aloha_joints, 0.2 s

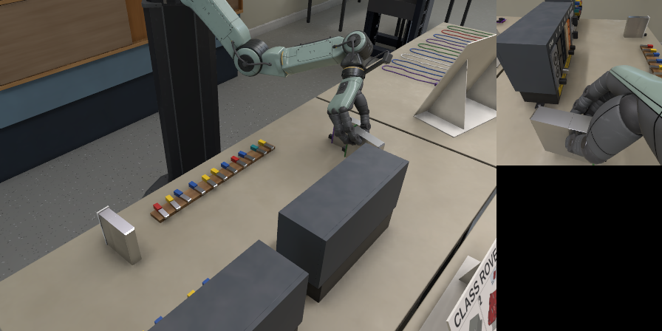R joints -59 37 75 -44 -99 120, 566 501 131, 44 34 -83, 50 -86 -8, 21, tips 19 35 148, 30 75 150, 8 76 149, -14 49 71. Torso joints 617. Base. Camera 1484 89 754, -79 9 -60, 11 99 0
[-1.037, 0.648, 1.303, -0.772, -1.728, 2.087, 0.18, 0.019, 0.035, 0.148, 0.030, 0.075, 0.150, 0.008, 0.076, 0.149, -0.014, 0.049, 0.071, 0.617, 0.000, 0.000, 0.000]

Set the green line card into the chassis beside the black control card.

[-0.960, 0.627, 1.422, -0.710, -1.831, 2.074, 0.06, 0.022, 0.065, 0.138, 0.029, 0.059, 0.145, 0.007, 0.062, 0.144, -0.014, 0.050, 0.069, 0.617, 0.000, 0.000, 0.000]
